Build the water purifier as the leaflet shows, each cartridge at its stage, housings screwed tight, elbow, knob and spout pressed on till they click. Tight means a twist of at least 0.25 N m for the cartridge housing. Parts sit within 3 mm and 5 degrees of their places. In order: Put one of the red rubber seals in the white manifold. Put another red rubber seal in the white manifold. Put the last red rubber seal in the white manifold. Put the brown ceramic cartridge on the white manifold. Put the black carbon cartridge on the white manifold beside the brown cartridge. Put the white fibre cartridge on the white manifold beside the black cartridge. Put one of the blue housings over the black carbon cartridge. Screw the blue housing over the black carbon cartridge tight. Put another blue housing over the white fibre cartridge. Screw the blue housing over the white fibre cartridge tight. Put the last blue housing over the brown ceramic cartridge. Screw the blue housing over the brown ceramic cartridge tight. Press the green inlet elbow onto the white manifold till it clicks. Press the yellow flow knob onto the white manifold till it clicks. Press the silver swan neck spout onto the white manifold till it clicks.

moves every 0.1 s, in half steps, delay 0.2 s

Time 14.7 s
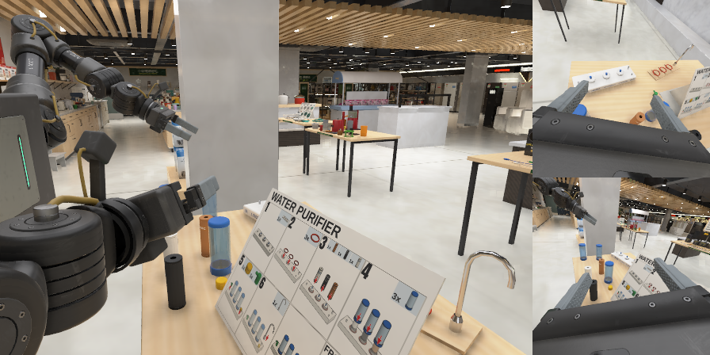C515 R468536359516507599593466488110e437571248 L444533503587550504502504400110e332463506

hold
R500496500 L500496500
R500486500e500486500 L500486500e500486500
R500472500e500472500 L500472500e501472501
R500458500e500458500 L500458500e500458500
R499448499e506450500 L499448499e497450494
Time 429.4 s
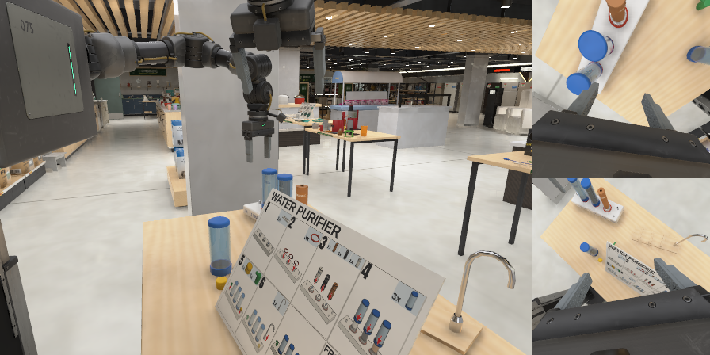C515 R507501390516586548595500469110e481462302 L493557517500600501434501424076e440468541

L451514371499494501500e538504465
L454524374499492501514e548512455
L455538378499492501500e555524445
L458546381497494500487e558532436
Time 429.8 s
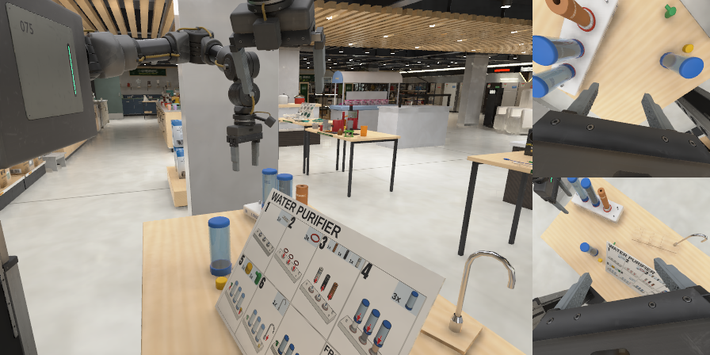C515 R507501389516586548595500469110e481462302 L483559492500600501438501422083e446465535

L456554385497494500500
L458558387499494501487
L462554400499494501500
L466546412
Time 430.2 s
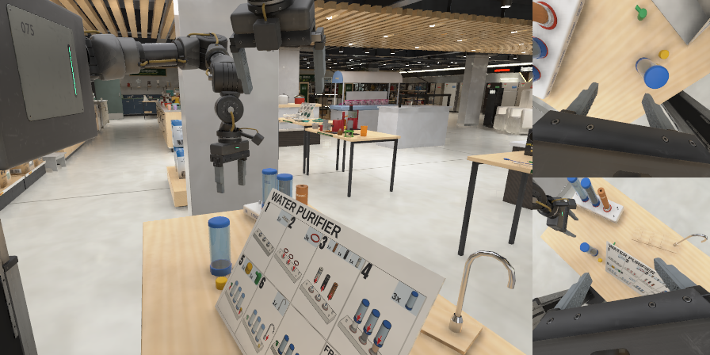C515 R507501390516586548595500469110e481462302 L475568468500600500442500419077e458471522

L476532439499496499500
L485520462
L492510483
hold
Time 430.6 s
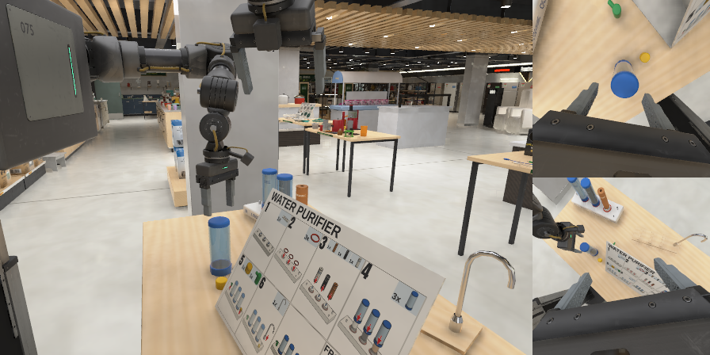C515 R507501389516586548595500469110e481462302 L469577452500600500445500417077e467480507

L500500500
hold
hold
hold
hold
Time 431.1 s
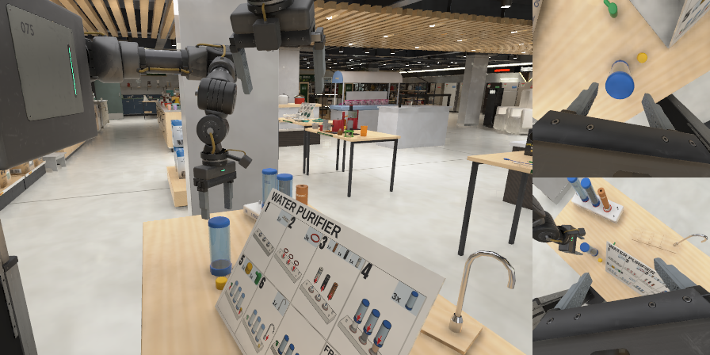C515 R507501390516586548595500469110e481462302 L468578451500600500445500417077e468482505

L500510500
L501524501
L501544501501500501500
L501558501
L501560501
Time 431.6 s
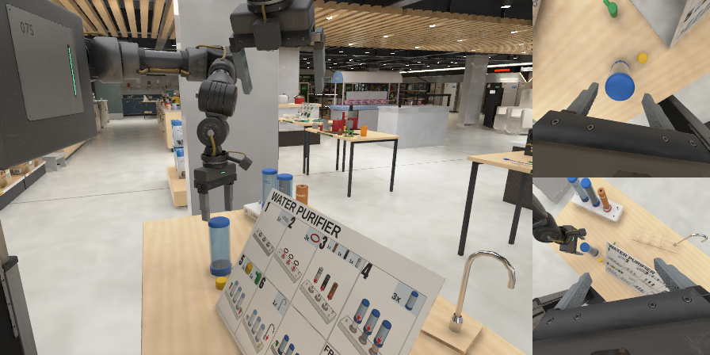C515 R507501389516586548595500469110e481462302 L468580451500600500445500417077e468484505

L501552504
L501534501
L500520500
hold
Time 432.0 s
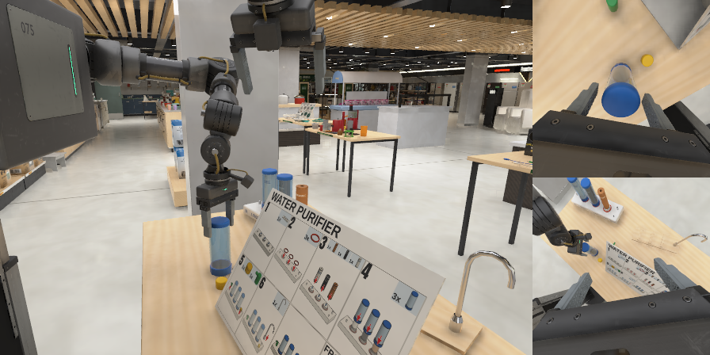C515 R507501389516586548595500469110e481462302 L469591451499600500445500417077e467492504

hold
hold
L500500500500500500463
hold
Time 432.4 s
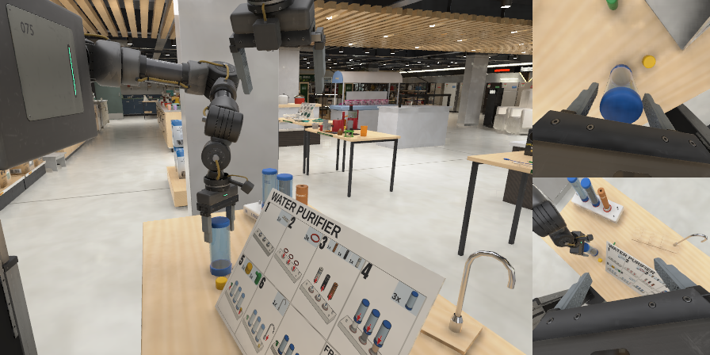C515 R507501389516586548595500469110e481462302 L469594451500600500445500417077e467495504

hold
hold
hold
hold
hold
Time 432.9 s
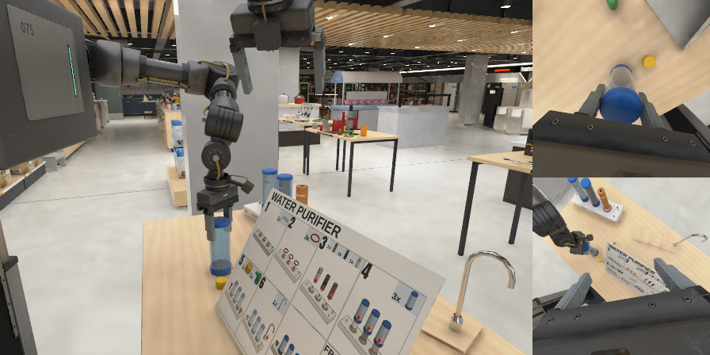C515 R507501390516586548595500469110e481462302 L469594451500600500445500417056e467495504

hold
L500490500
L500480503500498500500
L503466508500488500500
L508456517500476500500
L517446531500456500500
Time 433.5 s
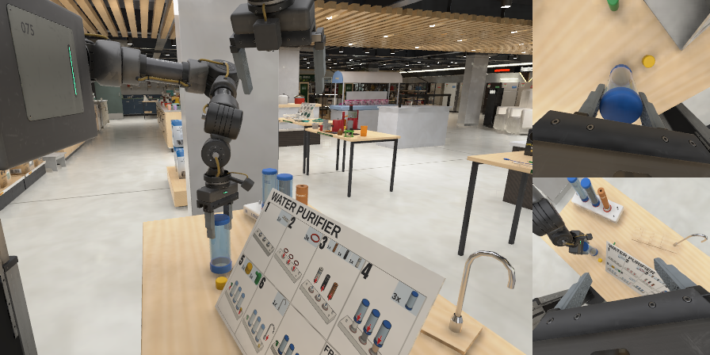C515 R507501390516586548595500469110e481462302 L469591452500600500446500416056e467493504

L524438547500436500500
L530438558500418500500
L532440567500408500500
L537440571500402500500
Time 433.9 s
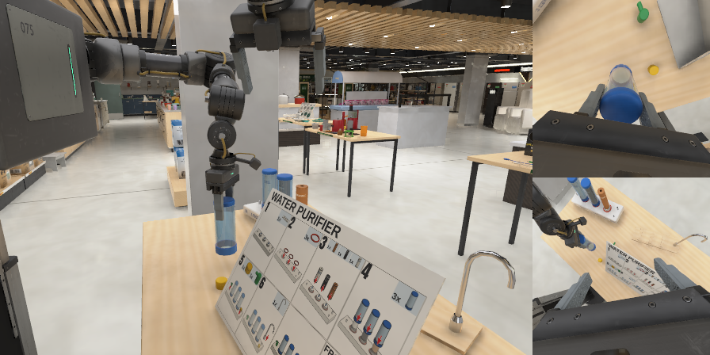C515 R507501389516586548595500469110e481462302 L473580459500600500478500402056e465486511

L538440572500402500500e469432545
L537442571501402501500e469434537
L538440569501402499500e467438532
L535444569500402500500e465452532
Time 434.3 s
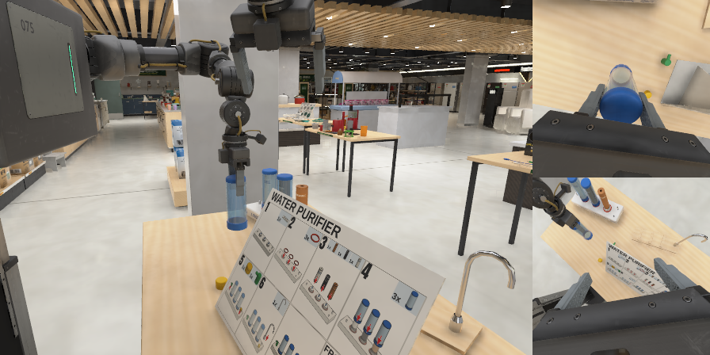C515 R507500390516586548595500469110e481461302 L480568473500600500544500410056e458477523

L538436572501400499500e467452530
L535442572500402500500e472454523
L535442572500402500500e473456518
L538442569500402500500e475458511
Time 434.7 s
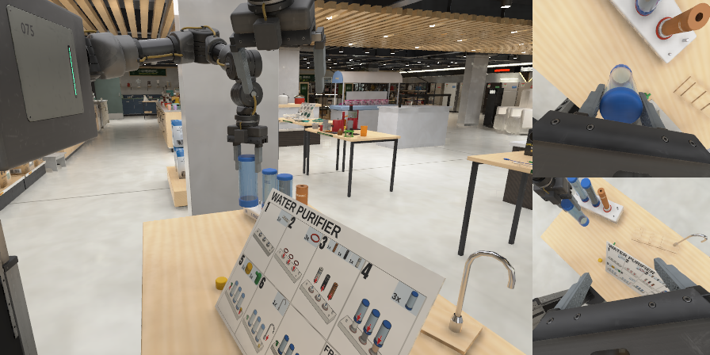C515 R507501390516586548595500469110e481462302 L487556487500600500592500460056e451465529

L537442568500402500500e480460506
L538440569500400500500e483464503
L537440571500402500500e487464499
L534442571501402501500e493468493
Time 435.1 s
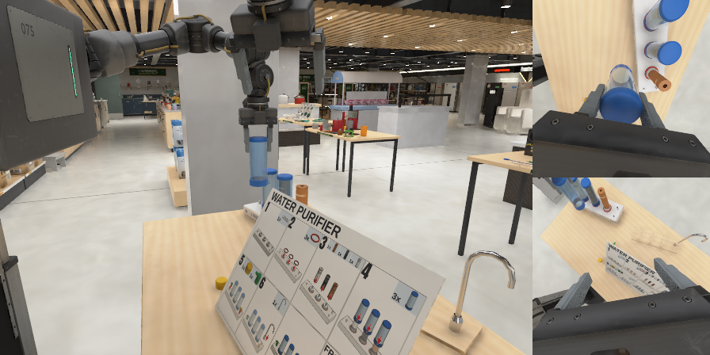C515 R507501390516586548595500469110e481462302 L495544502500600499596500528056e446457532

L535442569501404499500e497464486
L531450559501414499500e501470484
L527456552501428499500e504480484
L520466537500448500500
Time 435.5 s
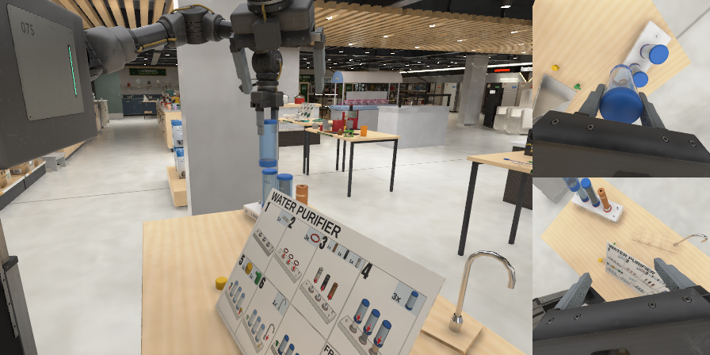C515 R507501390516586548595500469110e481462302 L502533516500600500556500583056e444450531

L513478524500466500500
L506490511500484500500
L501496504500494500500
hold
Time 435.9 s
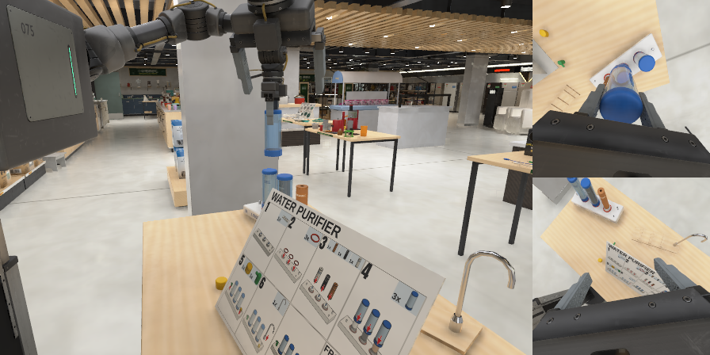C515 R507501390516586548595500469110e481462302 L506527523501600500525500597056e445447529

hold
B501500499
B505500489
B512500471
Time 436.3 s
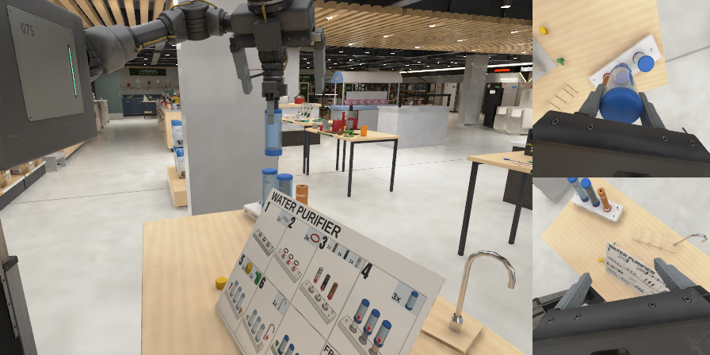C515 R507501390516586548595500469110e481462302 L506527523500600500524500597056e445447528

R503502497 L504500496 B517499455
B518499450
B514499460
B508500478
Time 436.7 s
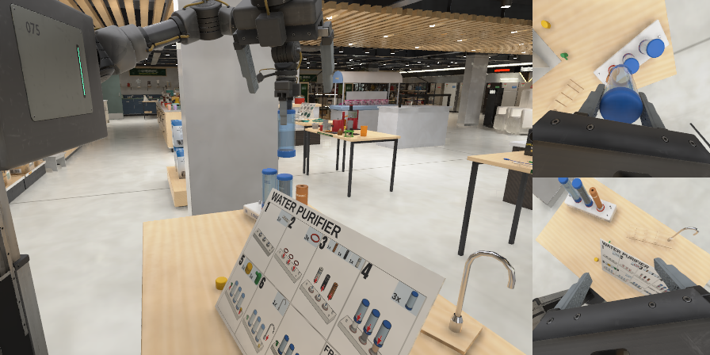C515 R510500380519587546592500462110e479462296 L520527514501600499532501595056e457447524

hold
R486492512 L486496512
hold
hold
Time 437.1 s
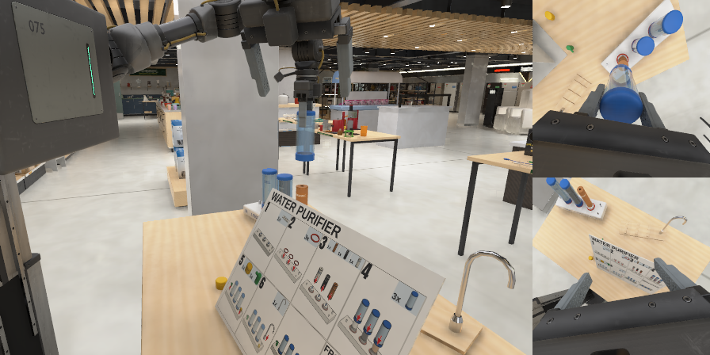C515 R512501371522586546590500457110e475462288 L530527503500600500538500593056e470447517

hold
hold
hold
hold
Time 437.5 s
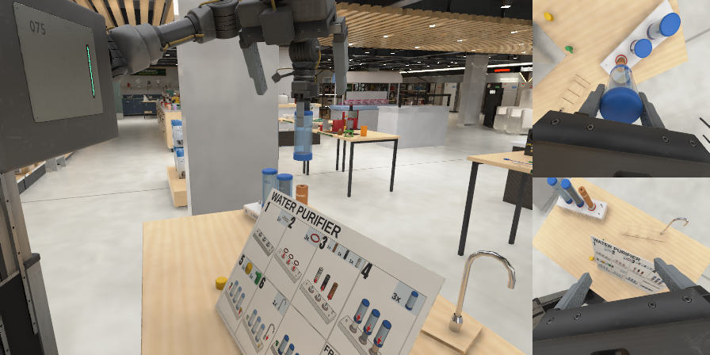C515 R513501372522586545590500457110e475462289 L529527505500600499537500593056e469447518

hold
L499502502e498508496
L501510498
L501522498
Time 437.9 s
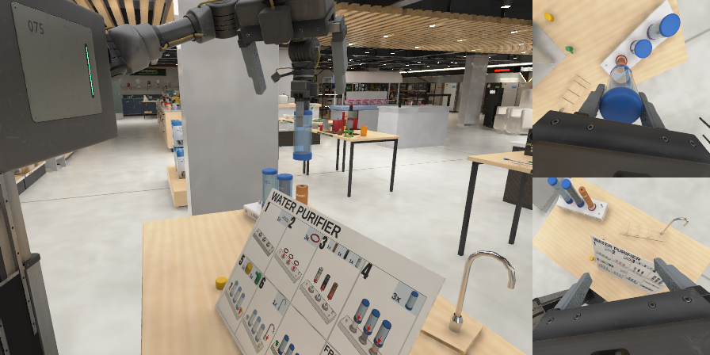C515 R512501373522586545590500457110e475462289 L528527505501600499537500593056e469447518

L501538498
L499558502
L498566503
L499564504
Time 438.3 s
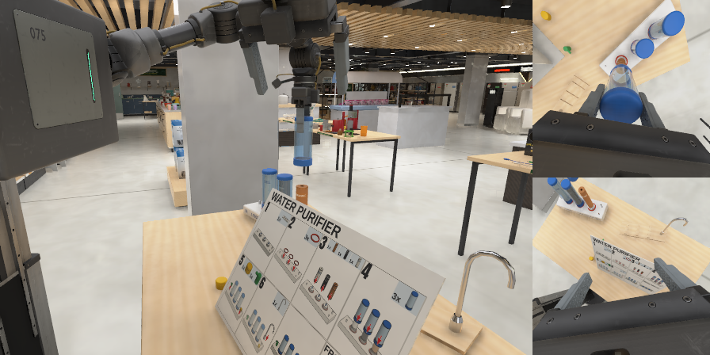C515 R512501372522586546590500457110e475463290 L529533505500600500537500593056e469451518

L500550500
L500534497
L498516499
hold
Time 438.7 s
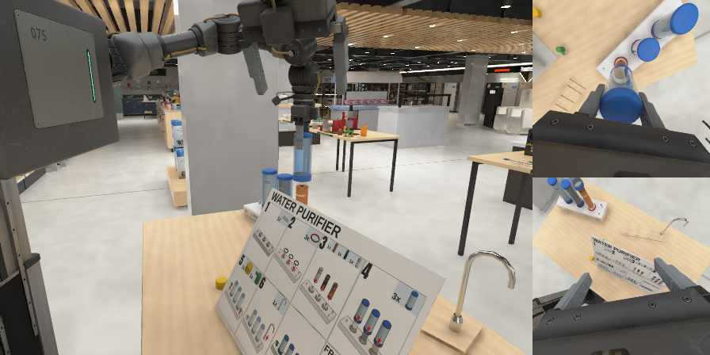C515 R512501373522586545590500457110e475463290 L529545505500600499537500593056e471458521

hold
hold
hold
hold
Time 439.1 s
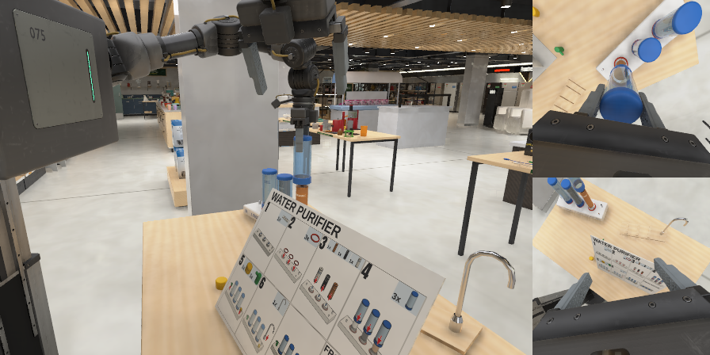C515 R512501372522586545590500457110e475463290 L529546505500600500537500593056e471460521

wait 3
L501506498
L501518498
L500540497
L500564497
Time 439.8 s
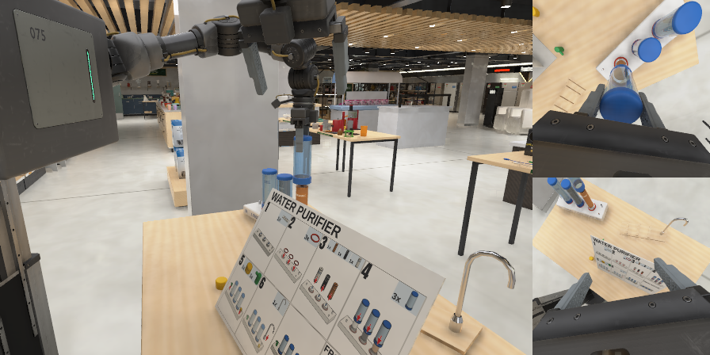C515 R512501372522586545590500457110e475463290 L529547505500600500537500593056e471460521

L500590500
L500604500
L500602500501500498500
L501588498e509570495
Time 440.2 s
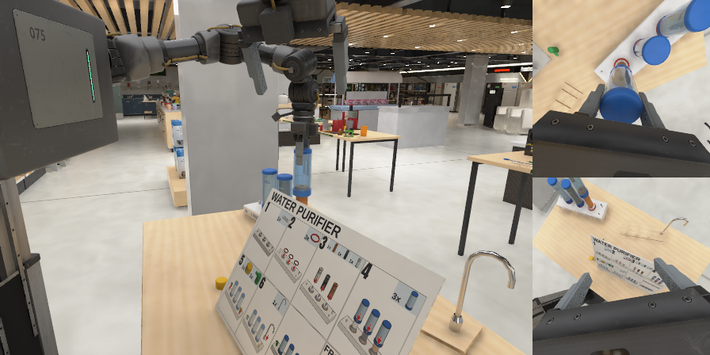C515 R512501372522586545590500457110e475463290 L529559505500600500537500593056e473468521

L500564500
L498540499
L500518500
L498512499
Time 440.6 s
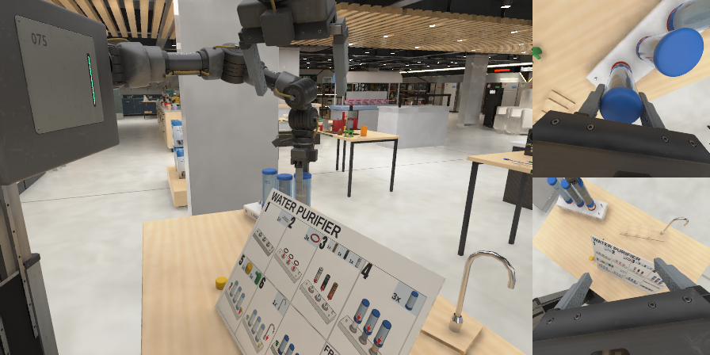C515 R512501372522586545590500457110e475464290 L529578505500600500537500593056e475481520

hold
L501500498
hold
hold
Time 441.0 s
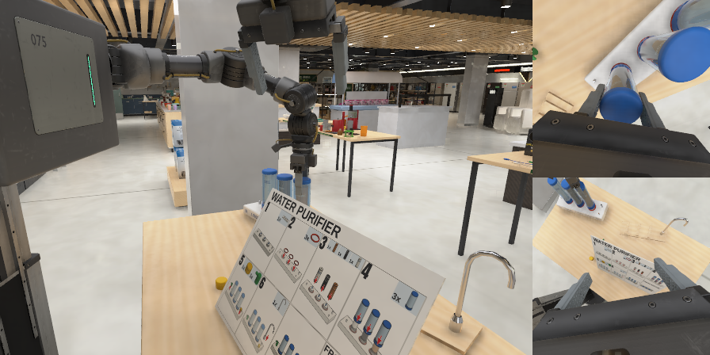C515 R512501373522586545590500457110e475463290 L529580505500600500537500593056e476483520

L501500498500548500504
L500500500500594500500
L501500498500620500500e501500498
L501500498502622501500
L501500498503620500500e501504498
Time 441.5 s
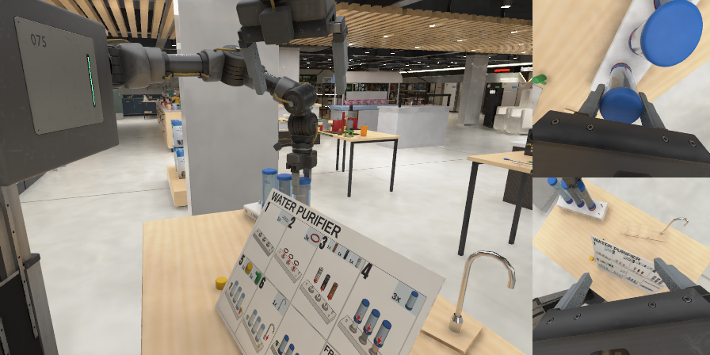C515 R512501373522586545590500457110e475463290 L529581505500600500571500570056e476482519

L501500498501624498500
L500500497501624498500e500502497
L500500497501622498500e499502502
L500500497501620498500e499502502
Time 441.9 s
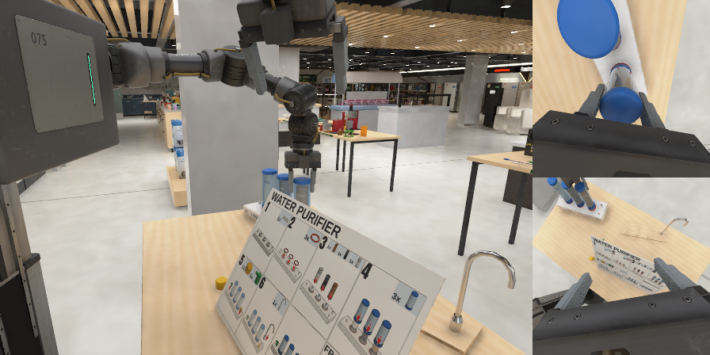C515 R512501373522586545590500457110e475463290 L529581505500600500600500491057e476482519

L498500499501622498500e499500502
L498500499501622498500e498506503
L498500499501622498500
L498500499501622498500e499500502
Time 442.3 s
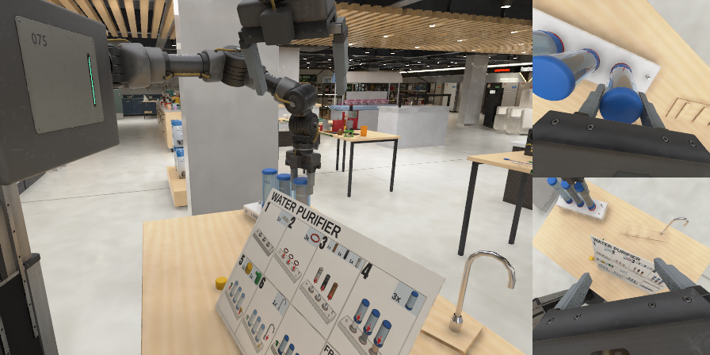C515 R512501373522586545590500457110e475463290 L529581505500600500559500419057e476482519

L498500499501622498500e498506503
L498500499501622498500
L497500500501620498500e498498503
L497500500501620498500e496504505
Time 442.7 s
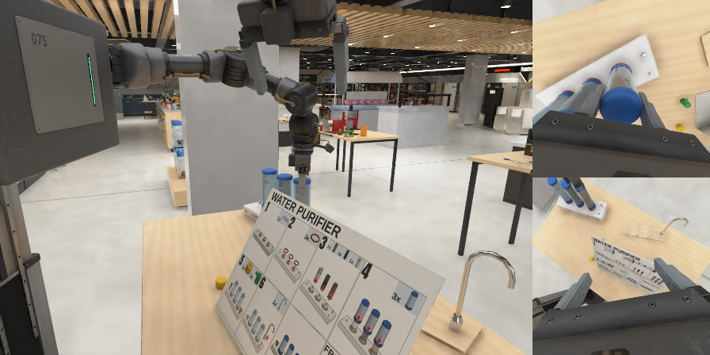C515 R512501373522586545590500457110e475463290 L529581505500600500477500403057e476483519

L499500502501622498500
L499500502500624497500e496496505
L499500502500624497500
L499500502500622500500
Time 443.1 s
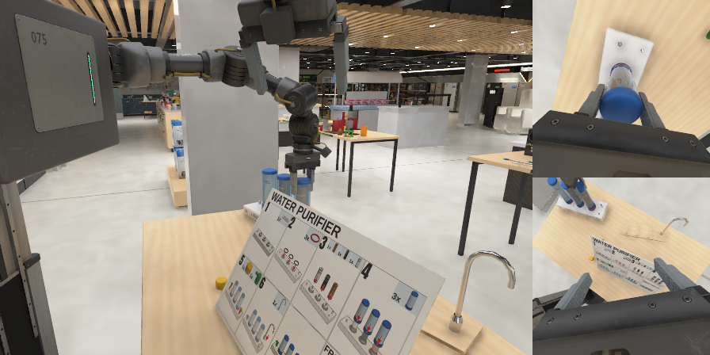C515 R512501372522586545590500457110e475463290 L529581505500600500412500453057e477482519

L499500502500614500500
L499500502500574500500
L502500501500530500500
hold
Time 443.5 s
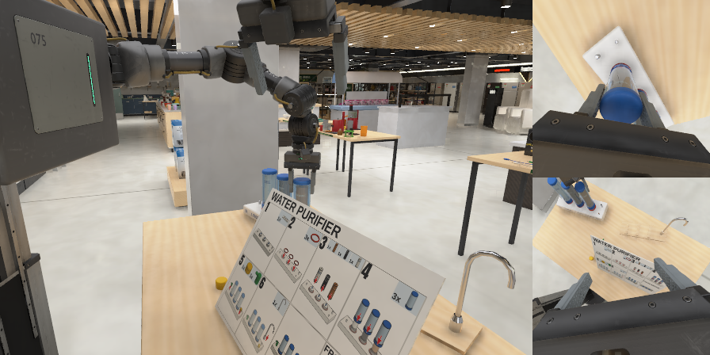C515 R512501372522586546590500457110e475463290 L529581505500600500405500532057e477479517

hold
hold
L499502502498498499514
L498502503498490499509
L498502503498450499500
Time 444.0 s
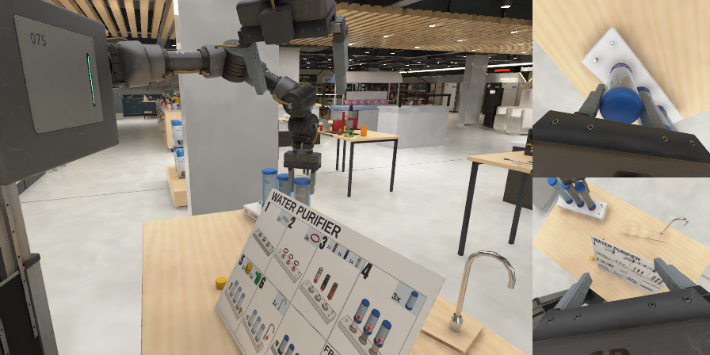C515 R512501372522586546590500457110e475463290 L529581505500600500407500538057e477479517

L499500502498406499500
L500498500500380500500
L500500500500376500500
L500500500500376500500
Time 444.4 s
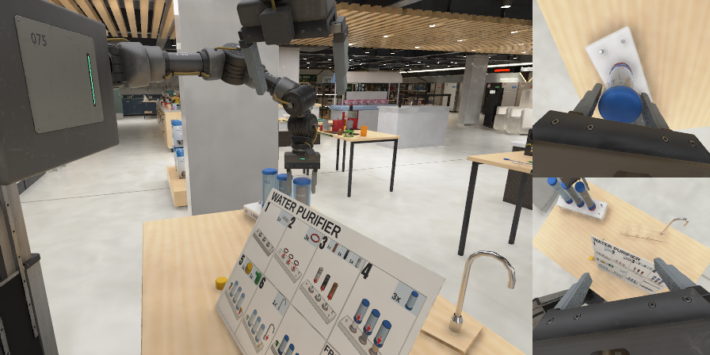C515 R512501373522586545590500457110e475463290 L529581505500600500400500495066e476481519

L500500500500378500500
L500500500500376500500
L500500500498374499500
L499500502500374500500
